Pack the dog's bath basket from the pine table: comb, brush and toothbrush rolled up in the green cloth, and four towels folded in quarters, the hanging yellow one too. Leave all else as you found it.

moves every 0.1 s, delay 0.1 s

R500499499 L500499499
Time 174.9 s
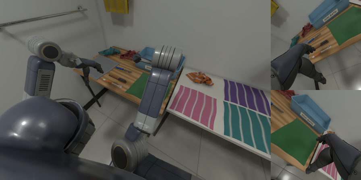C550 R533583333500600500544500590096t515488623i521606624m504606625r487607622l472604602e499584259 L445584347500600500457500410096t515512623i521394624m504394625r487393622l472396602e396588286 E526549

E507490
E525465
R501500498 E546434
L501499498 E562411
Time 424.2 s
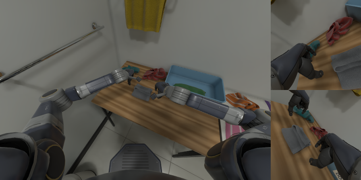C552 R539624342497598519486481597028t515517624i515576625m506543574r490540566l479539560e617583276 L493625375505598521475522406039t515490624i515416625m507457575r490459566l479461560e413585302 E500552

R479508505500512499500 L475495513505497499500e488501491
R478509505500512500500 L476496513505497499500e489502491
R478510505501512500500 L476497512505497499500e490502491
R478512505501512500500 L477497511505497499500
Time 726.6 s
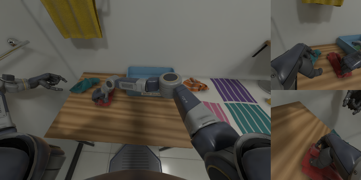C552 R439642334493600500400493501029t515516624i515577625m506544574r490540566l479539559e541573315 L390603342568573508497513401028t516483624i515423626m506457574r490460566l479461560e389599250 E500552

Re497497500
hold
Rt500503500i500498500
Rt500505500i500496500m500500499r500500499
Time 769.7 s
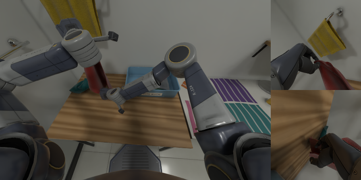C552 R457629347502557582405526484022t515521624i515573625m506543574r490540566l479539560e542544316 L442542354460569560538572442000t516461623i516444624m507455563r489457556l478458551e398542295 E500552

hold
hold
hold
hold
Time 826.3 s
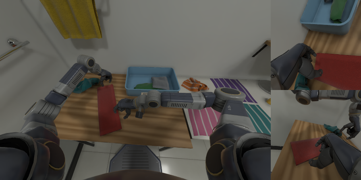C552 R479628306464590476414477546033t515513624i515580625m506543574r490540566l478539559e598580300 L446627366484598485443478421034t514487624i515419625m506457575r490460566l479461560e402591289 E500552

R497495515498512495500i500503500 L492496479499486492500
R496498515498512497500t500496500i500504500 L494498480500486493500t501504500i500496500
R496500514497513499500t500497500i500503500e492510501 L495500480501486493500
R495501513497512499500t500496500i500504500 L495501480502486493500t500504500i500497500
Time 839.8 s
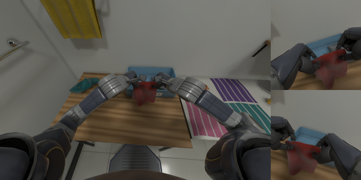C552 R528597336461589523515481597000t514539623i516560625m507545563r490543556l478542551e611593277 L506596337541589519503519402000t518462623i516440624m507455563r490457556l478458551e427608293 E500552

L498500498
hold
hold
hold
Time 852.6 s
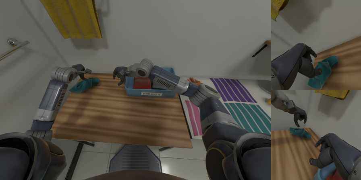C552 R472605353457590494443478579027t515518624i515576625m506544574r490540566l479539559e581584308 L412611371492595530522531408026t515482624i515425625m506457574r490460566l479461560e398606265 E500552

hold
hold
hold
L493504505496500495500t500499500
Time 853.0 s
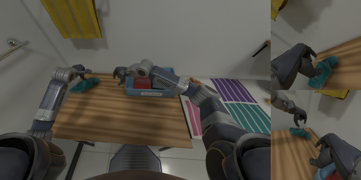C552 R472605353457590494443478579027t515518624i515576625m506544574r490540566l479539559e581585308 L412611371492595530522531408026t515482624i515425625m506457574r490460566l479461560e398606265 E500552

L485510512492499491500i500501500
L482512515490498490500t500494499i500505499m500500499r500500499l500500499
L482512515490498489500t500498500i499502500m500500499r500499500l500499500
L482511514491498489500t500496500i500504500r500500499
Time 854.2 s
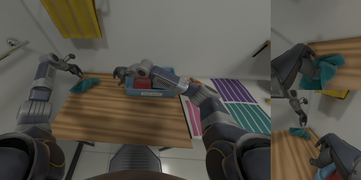C552 R472605353457590494443478579027t515518624i515576625m506544574r490540566l479539559e581585307 L393625386532595494531483406019t515477624i515429625m506456574r490460565l478461559e399586289 E500552

hold
hold
hold
L504502499498496502500t500501500
L507505499495492504500t500502500i499499500
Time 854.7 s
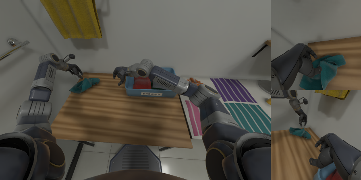C552 R472605353457590494443478579027t515518624i515576625m506544574r490540566l479539559e581585308 L393625386531595494531484406020t515477624i515429625m506457575r490460566l478461560e399586289 E500552

L508507499494491504500
L507506499495492504500i500498500
L506507499495492504500
L504507499495492504500e504494508
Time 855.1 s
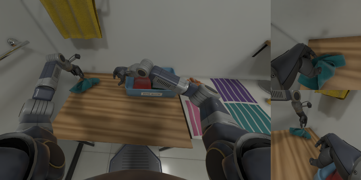C552 R472605353457590494443478579027t515518624i515576625m506544574r490540566l479539559e581585308 L395628386527596490543479412022t515479624i515428625m506457575r490460566l478461560e400586290 E500552

L503507499497495503500
L502507498499498501500
L502508498
L502508498
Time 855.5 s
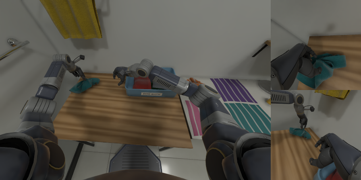C552 R472605353457590494443478579027t515518624i515576625m506544574r490540566l479539559e581585308 L396632386524596488551476417022t515479624i515427625m506457575r490460566l478461560e401586292 E500552

L502508498
L501507498
L501504498
hold
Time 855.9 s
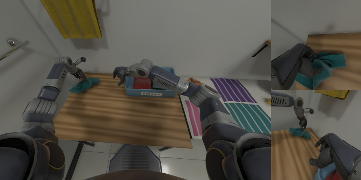C552 R472605353457590494443478579027t515518624i515576625m506544574r490540566l479539559e581585308 L396636386525596488551476417022t515479624i515427625m506457575r490460566l478461560e402588291 E500552

L501499499
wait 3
L501498499
hold
L502498499
hold
hold
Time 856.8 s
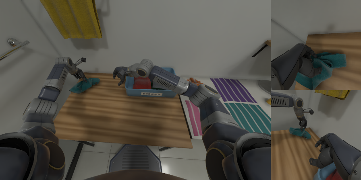C552 R472605353457590494443478579027t515518624i515576625m506544574r490540566l479539559e581585308 L397636386525596488551476417022t515479624i515427625m506457575r490460566l478461560e402588291 E500552

hold
Lt501498500i500502500
Lt501494499i501506499m500500498r500500498l501500498
Lt500499500i500501500m500500499r500500499l501500500
Lt500495499i500505499m500500499r500500499l500500499
Lt499502501i499499501m500500501r500500501l500500501
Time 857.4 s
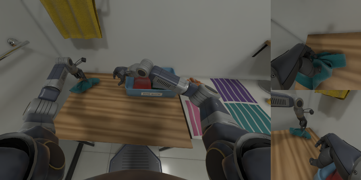C552 R472605353457590494443478579027t515518624i515576625m506544574r490540566l479539559e581585308 L397636386525596488551476417018t515476624i516430625m506457573r490460565l479461559e402588291 E500552

L501499498t500497500i500503500m500499500r499500500l500500499
Lt500500501i500500501m500500501r500500501l500500501
Lt500497499i500504499l501500500
Lt500499500i500502500l500500501
Lt500497499i500504499
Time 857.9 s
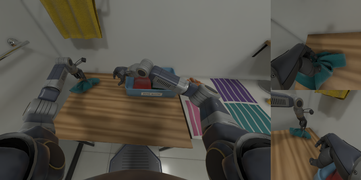C552 R472605353457590494443478579027t515518624i515576625m506544574r490540566l479539559e581585308 L397636385525596488551476417013t515473624i516433625m506457574r490460566l479461560e402588291 E500552

Lt501493499i501507499m500500498r500500498l500500498
Lt501489498i501511497m500500497r500500497
Lt501490498i501510498m500500497r500500497l501499497
Lt500492498i500507498m500500497r500500497l501499497
L502498498m500500497r500500497
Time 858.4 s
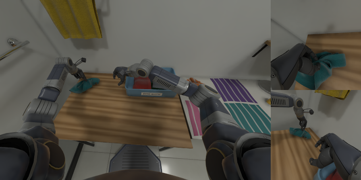C552 R472605353457590494443478579027t515518624i515576625m506544574r490540566l479539559e581585308 L397636385525596488551476417001t516465622i516442623m506457571r490460564l479461557e402588291 E500552

Lt500493498i501506498m500500497r500500497l500500498
L501499498m500500497r500500497l500500498
Lm500500497l500500498
Lm500500497r500499497l500499498
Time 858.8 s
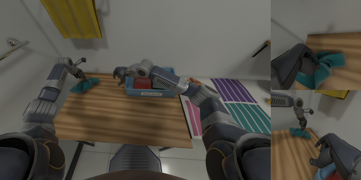C552 R472605353457590494443478579027t515518624i515576625m506544574r490540566l479539559e581585308 L397636385524596488551476417000t516464622i516443623m507457568r490460560l479460554e402588291 E500552

Li501506498m500500497l500499498
hold
Lm500499498r499499499l500499499
L501499498l500499499
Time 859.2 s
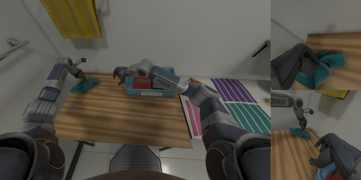C552 R472605353457590494443478579027t515518624i515576625m506544574r490540566l479539559e581585308 L397636385525596488551476417000t516464622i516443623m507456564r490459557l478459552e402588291 E500552

Lm500499499r500499499
Lr500499499
L502499499r500498499
hold
hold
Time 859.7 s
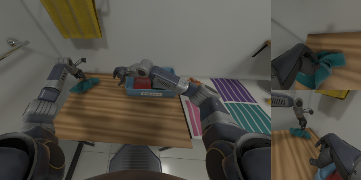C552 R472605353457590494443478579027t515518624i515576625m506544574r490540566l479539559e581585308 L397636385525596488551476417000t516464622i516443623m507455563r490457556l478458551e402589290 E500552

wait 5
L501498499
L500498499
hold
L500497500t500494499i500505499m500500501r500501501
Lt500500501i500500501m500502503r500502503l501502503
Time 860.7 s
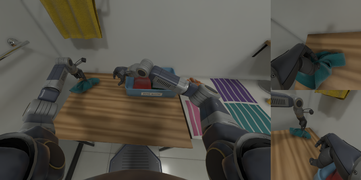C552 R472605353457590494443478579027t515518624i515576625m506544574r490540566l479539559e581585308 L397636385525596488551476417000t516464622i516443623m507455563r490457556l478458551e402588291 E500552

L501496499t499507502i499493502m500500506r500503508l501502506
L500495498t499509501i499492501m500501507r500501505l501502507
L499493499t500509501i499492501r500500503
L500493499t500504500m500500502r500500502l500501503
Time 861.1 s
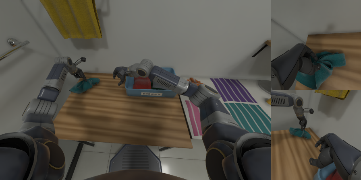C552 R472605353457590494443478579027t515518624i515576625m506544574r490540566l479539559e581585308 L397635385525596488551476417008t515470624i515436625m507456568r490459562l479460556e402588291 E500552

L500495499i500499500m499500502
Lm499500502r500500502
L501499498m500500502r500500502
L501501498m500500502
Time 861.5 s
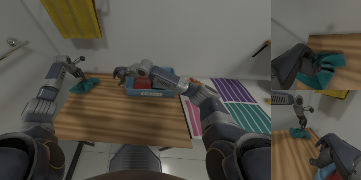C552 R472605353457590494443478579027t515518624i515576625m506544574r490540566l479539559e581585308 L396633385525596488551476417013t515473624i515433625m506457572r490460564l479461559e401587291 E500552

hold
L501500498
hold
hold
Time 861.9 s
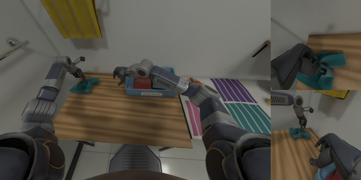C552 R472605353457590494443478579027t515518624i515576625m506544574r490540566l479539559e581585308 L396634385525596488551476417014t515474624i515433625m506457573r490460566l479461559e401588291 E500552

hold
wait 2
L500489497503502503500t500502500i500498500
L500479494505503506500t500503500i500497500
L500478491506503507500
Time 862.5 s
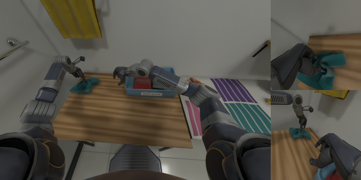C552 R472605353457590494443478579027t515518624i515576625m506544574r490540566l479539559e581585307 L396631384521597490550480416015t515474624i515432625m506457574r490460566l479461559e401588289 E500552

L499483490507504507500t500502500
L496489488508505506500m500500501e489508479
L492493485509506506500t500501500i499499500
L489495482509507506500
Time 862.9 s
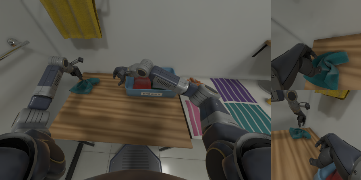C552 R472605353457590494443478579027t515518624i515576625m506544574r490540566l479539559e581585308 L394625380511599500546495411018t515477624i515430625m506457574r490460566l479461559e396591281 E500552

L486495480510508506500t501501500i500498500
L484496478510508506500t500501500i500499500
L484498478509507507500t500502500i500499500
L485498479509507507500t500501500
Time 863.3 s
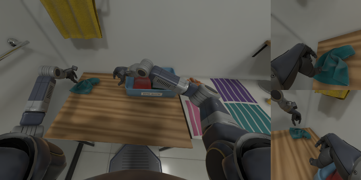C552 R472605353457590494443478579027t515518624i515576625m506544574r490540566l479539559e581585308 L387623372502599514535513407020t515478624i515428625m506457575r490460566l479461559e393599267 E500552

L486499480510507506500
L488501481511507504500e505515468
L490503482511506503500t500501500i500499500
L490505482511506503500
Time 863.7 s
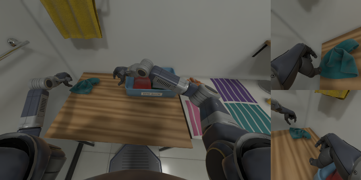C552 R472605353457590494443478579027t515518624i515576625m506544574r490540566l479539559e581585308 L381624365496595530524530407021t515478624i515428625m506457575r490460566l479461559e395606253 E500552

L491508483512506503500
L491510484512506502500
R501499499 L491513484511507502500
L491515485511507503500
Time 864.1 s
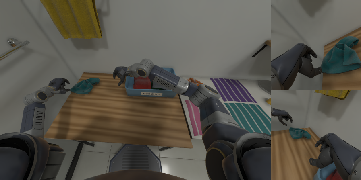C552 R472605353457590494443478579027t515518624i515576625m506544574r490540566l479539559e581585308 L376627358496589546514546412022t515479624i515427625m506457575r490460566l479461559e401613241 E500552

L492517485512506503500
L493519486512506503500
L494518487511506503500
L497510492507504502500e511506500
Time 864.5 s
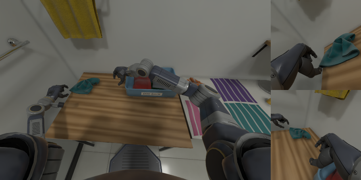C552 R472605353457590494443478579027t515518624i515576625m506544574r490540566l479539559e581584308 L372635353498579561504561421022t515479624i515427625m506457575r490460566l479461559e409619234 E500552

hold
hold
L501499500
L503499500
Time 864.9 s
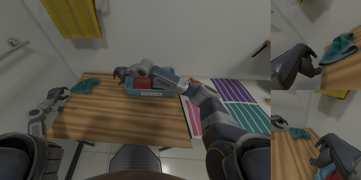C552 R472605353457590494443478579027t515518624i515576625m506544574r490540566l479539559e581585308 L372637352498576564502564424022t515479624i515427625m506457575r490460566l479461559e412620234 E500552

L514499499501504500500
L527499500501508500500t500499500i500501500
L531500500501509500500e516510506
L529501500501509500500e520512510
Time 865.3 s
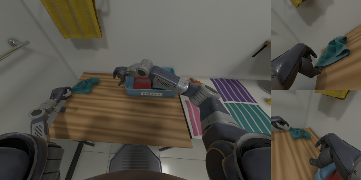C552 R472605353457590494443478579027t515518624i515576625m506544574r490540566l479539559e581585308 L379637352503576565496565424022t515479624i515428625m506457575r490460566l479461559e414622234 E500552

L527502501501509500500
L524501501501509500500i500501500
L522501501501509500500
L520502501501509500500
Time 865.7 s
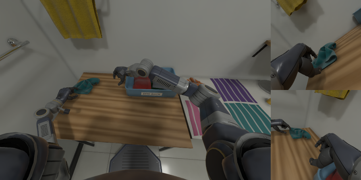C552 R472605353457590494443478579027t515518624i515576625m506544574r490540566l479539559e581585308 L391638353512575565486566426021t515478624i515428625m506457575r490460566l479461559e420625237 E500552

L518503502501508500500
L516503503501506500500
L515505505500505500500
L514506507500504500500
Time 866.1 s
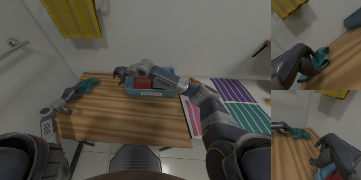C552 R472605353457590494443478579027t515518624i515576625m506544574r490540566l479539559e581584308 L398640354519574564478567429021t515478624i515429625m506457575r490460566l479461559e420625238 E500552

L512506508500504500500
L509506508500504500500
L505503504
L502501501500501500500
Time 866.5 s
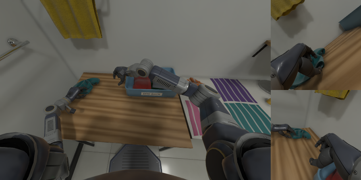C552 R472605353457590494443478579027t515518624i515576625m506544574r490540566l479539559e581584308 L403643358523574563474567430021t515478624i515429625m506457575r490460566l479461559e419625241 E500552

hold
L501499499
hold
L502499502
L504499506
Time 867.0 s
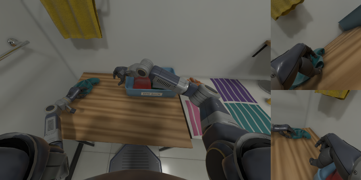C552 R472605353457590494443478579027t515518624i515576625m506544574r490540566l479539559e581585308 L403643358523574563474567430021t515478624i515429625m506457575r490460566l479461559e418624242 E500552

L504498508
L504498508
L504498507
L503498507e494497504
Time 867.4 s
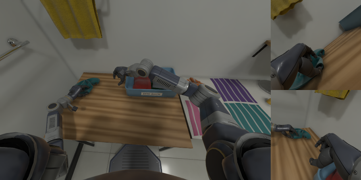C552 R472605353457590494443478579027t515518624i515576625m506544574r490540566l479539559e581585308 L405643362523574563474567430021t515478624i515429625m506457575r490460566l479461559e417624244 E500552

L503499507e493496505
L503499507
L501498505
L497498503
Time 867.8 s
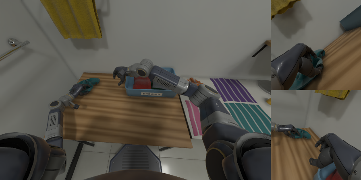C552 R472605353457590494443478579027t515518624i515576625m506544574r490540566l479539559e581585308 L406643365523574563474567430021t515478624i515429625m506457575r490460566l479461559e415623245 E500552

L495498501
L495498501
L496498502
L496498502
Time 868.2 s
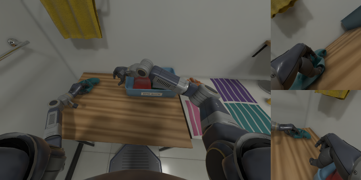C552 R472605353457590494443478579027t515518624i515576625m506544574r490540566l479539559e581585308 L403642366523574563474567430021t515478624i515429625m506457575r490460566l479461559e413622247 E500552

L495498501
L496498501
L498498500
hold
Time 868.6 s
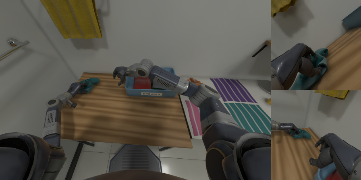C552 R472605353457590494443478579027t515518624i515576625m506544574r490540566l479539559e581585308 L401642367523574563474567430021t515478624i515429625m506457575r490460566l479461559e412621248 E500552

hold
hold
L501500499498500501500t500498500i500502500
L500501499496501502500t500494499i500507499m500500498r500500499l500500499
L499501499495501502500t500496500i500504500m500499500r500500501l501500500
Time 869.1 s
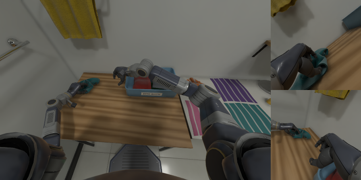C552 R472605353457590494443478579027t515518624i515576625m506544574r490540566l479539559e581585308 L401642367523575562474566430020t515478624i515429625m506457575r490460566l479461559e411620248 E500552

L500501500495501502500i500503500
L500500500495501502500t501494499i501507499m500500498r500500499l500499499
L500500499495501502500t501488498i501512497m500500497r500500497l500500497
L500501499495501502500t501488498i501511497m500500497
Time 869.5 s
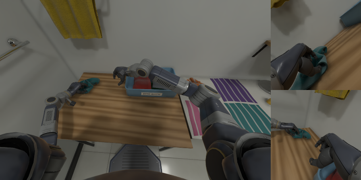C552 R472605353457590494443478579027t515518624i515576625m506544574r490540566l479539559e581585308 L400643367522580556471560425012t515473624i516435625m506456574r490460566l479461559e408618249 E500552

L500501499495501502500t500491498i501508498m500500497r500500497l501500497
L500501499495501502500t500495499i501505499m500500497r500500497
L500500499495500502500t500496499m500500497r500500497l501499498
L501499500497500502500t500495499i500505499m500500497r500500497l500500498
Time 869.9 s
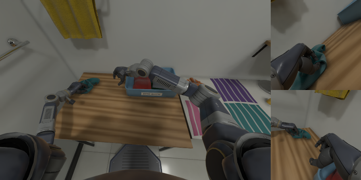C552 R472605353457590494443478579027t515518624i515576625m506544574r490540566l479539559e581585308 L400644367520585549468553421000t516462622i517445623m506456569r490460562l479461555e405616250 E500552

Lt500494498m500500497l500500498
L501498501i501506498m500500497r500499497l500500498
L501498501t500493498i501506498m500500497l500499498
hold
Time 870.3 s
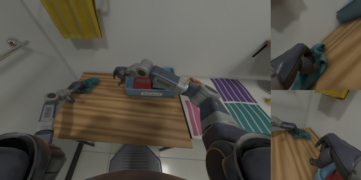C552 R472605353457590494443478579027t515518624i515576625m506544574r490540566l479539559e581585308 L400644367519587546467550420000t516462623i517446623m507456566r491460559l479460553e404615251 E500552

L502499500m500499498r499499499l500499499
L502498500t500492498i501507498r499499499l500499499
L502498500e496497501
Lr500499499
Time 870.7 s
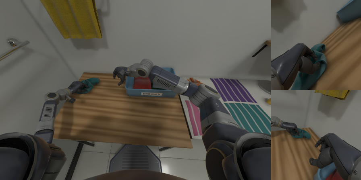C552 R472605353457590494443478579027t515518624i515576625m506544574r490540566l479539559e581585308 L400644368519587546467550420000t516462623i517446624m507455563r490458557l478459551e404615251 E500552

L500499500t500491497i501508497
Lr500499499
hold
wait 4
R503499495 L504496499497505502500
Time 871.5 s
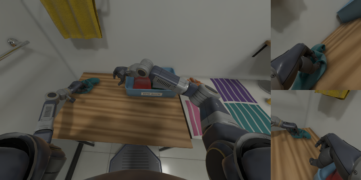C552 R472605353457590494443478579027t515518624i515576625m506544574r490540566l479539559e581585308 L400644368519587546467550420000t516462623i516446624m507455563r490457556l478459551e403614251 E500552

R506499492499500501500 L507492499495510504500
R507500491499501501500 L509490500494512505500
R507500491499501501500 L510490500494512506500
R507500490499501501500 L511489499494512506500
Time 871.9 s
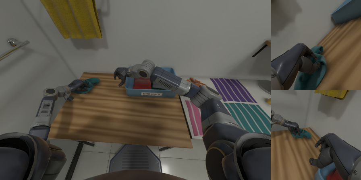C552 R474605351456590494444478580027t515518624i515576625m506544574r490540566l479539559e583586307 L403642368519590539455543422000t516462623i516446624m507455563r490457556l478459551e398609255 E500552

R507499490499501501500 L511488499494512505500
R507499490500501501500 L512487499494512505500
R507500490500501501500 L512487498494512506500
R508500491499501501500 L513487497496512507500
